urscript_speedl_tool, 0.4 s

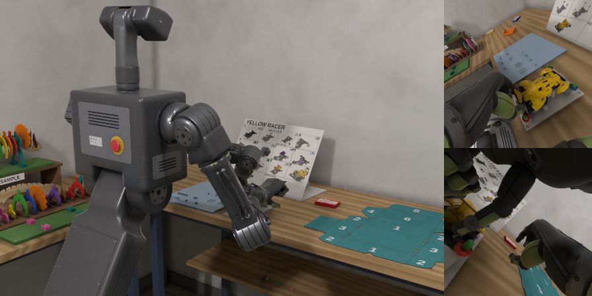R 202 599 1724, 53 69 49, 33 -70 63, 17, tips 15 24 124, 15 70 125, 7 44 74, -10 40 66, -21 39 60. L 61 604 1744, 18 97 18, 71 0 -70, 11, tips 15 -28 125, 16 -65 125, 6 -44 74, -10 -40 66, -22 -39 59. Base. Camera 664, 0 23 97, 100 0 0

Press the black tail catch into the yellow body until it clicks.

speedl(in_tool([0.000, 0.000, 0.000, 0.00, 0.00, 0.00]), a=5) # right
rq_move(209) # right
set_thumb([0.000, 0.000, 0.000]) # right
set_index([0.000, 0.000, 0.000]) # right
set_middle([0.000, 0.000, 0.000]) # right
set_ring([0.000, 0.000, 0.000]) # right
set_little([0.000, 0.000, 0.000]) # right
speedl(in_tool([-0.001, 0.000, 0.008, 0.00, 0.00, 0.00]), a=5) # left
rq_move(226) # left
set_thumb([0.000, 0.000, 0.000]) # left
set_index([0.000, 0.000, 0.000]) # left
set_middle([0.000, 0.000, 0.000]) # left
set_ring([0.000, 0.000, 0.000]) # left
set_little([0.000, 0.000, 0.000]) # left
set_base([0.000, 0.000, 0.000])
